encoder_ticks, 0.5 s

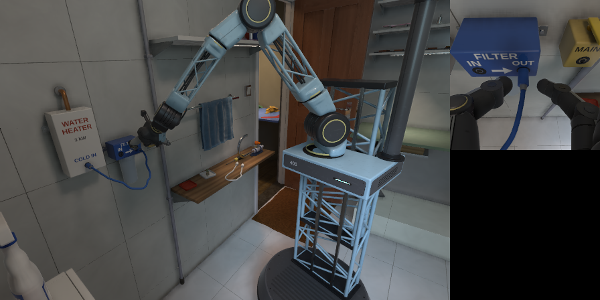R joints 33 30 0 110 82 -35 42, 633 -550 1128, 19 -79 -58, -98 -20 -5, 34, tips 0 -30 176, 30 119 162, 0 27 178, -30 125 157. Torso joints 566. Base. Camera 914 478 1467, -55 -75 -36, -80 60 -4
2419,2393,2052,3299,2981,1647,2531,34,0,-30,176,30,119,162,0,27,178,-30,125,157,566,0,0,2048

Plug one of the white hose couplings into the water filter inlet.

2431,2301,2035,3429,3000,1628,2622,34,0,-30,176,30,124,156,0,28,178,-30,124,157,566,0,0,2048
